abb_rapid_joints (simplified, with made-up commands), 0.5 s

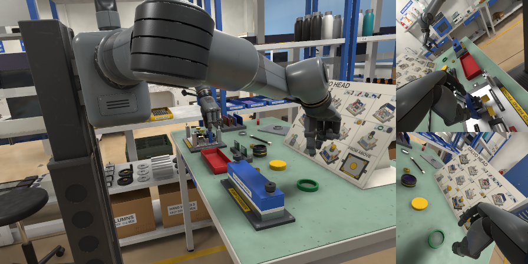R joints 24 91 -38 123 70 -42 22, 537 -299 131, -1 -1 -100, 90 43 -1, 23, tips 17 19 124, 26 73 125, 6 44 75, -13 40 67. L joints 19 93 -35 134 108 -47 -48, 397 218 90, 0 1 -100, -12 99 1, 18, tips 17 -22 124, 26 -69 125, 6 -44 75, -13 -40 67. Torso joints 670. Base. Camera 86 -817 377, 23 93 -28, 96 -26 -8
T_ROB_R: MoveAbsJ [23.8,90.7,-37.9,123.4,69.7,-41.6,22.4], v10, fine, tool0;
T_ROB_R: g_MoveTo 22.8;
T_ROB_R: Set_thumb [16.6,19.0,123.8];
T_ROB_R: Set_index [25.9,73.1,125.0];
T_ROB_R: Set_middle [5.6,43.6,75.0];
T_ROB_R: Set_ring [-13.1,40.3,66.7];
T_ROB_L: MoveAbsJ [18.8,93.1,-35.1,133.7,108.3,-47.0,-48.2], v10, fine, tool0;
T_ROB_L: g_MoveTo 17.5;
T_ROB_L: Set_thumb [17.2,-22.5,123.6];
T_ROB_L: Set_index [25.5,-69.2,124.8];
T_ROB_L: Set_middle [5.6,-43.8,74.8];
T_ROB_L: Set_ring [-13.1,-40.3,66.9];
Set_torso [669.8];
Set_base [0.0,0.0,0.0];

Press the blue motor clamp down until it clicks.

T_ROB_R: g_MoveTo 22.6;
T_ROB_R: Set_thumb [16.6,18.9,123.7];
T_ROB_R: Set_index [26.1,72.9,125.0];
T_ROB_R: Set_middle [5.6,43.3,74.3];
T_ROB_R: Set_ring [-13.2,40.3,66.8];
T_ROB_L: MoveAbsJ [18.8,92.7,-35.3,133.6,107.9,-47.0,-48.2], v10, fine, tool0;
T_ROB_L: g_MoveTo 17.6;
T_ROB_L: Set_thumb [17.0,-23.2,123.0];
T_ROB_L: Set_index [26.0,-70.0,125.0];
T_ROB_L: Set_middle [5.6,-44.0,74.9];
T_ROB_L: Set_ring [-13.1,-40.3,67.2];
